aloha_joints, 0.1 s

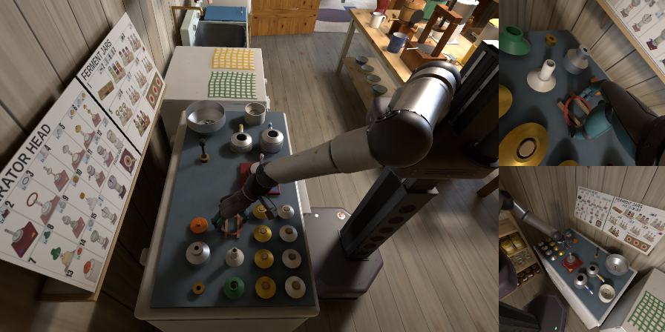R joints -50 81 -40 92 -37 -31 76, 583 192 29, 1 1 -100, 95 30 1, 67, tips 15 5 124, 24 87 125, 6 88 125, -10 40 65, -22 39 59. Torso joints 882. Base. Camera 562 585 801, -4 -64 -77, -100 1 4
[-0.870, 1.420, -0.706, 1.601, -0.639, -0.550, 1.318, 0.70, 0.015, 0.005, 0.124, 0.024, 0.087, 0.125, 0.006, 0.088, 0.125, -0.010, 0.040, 0.065, -0.022, 0.039, 0.059, 0.882, 0.000, 0.000, 0.000]

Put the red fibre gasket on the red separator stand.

[-0.871, 1.414, -0.707, 1.604, -0.643, -0.549, 1.319, 0.53, 0.016, 0.019, 0.124, 0.024, 0.080, 0.126, 0.006, 0.083, 0.125, -0.010, 0.040, 0.063, -0.021, 0.039, 0.056, 0.883, 0.000, 0.000, 0.000]
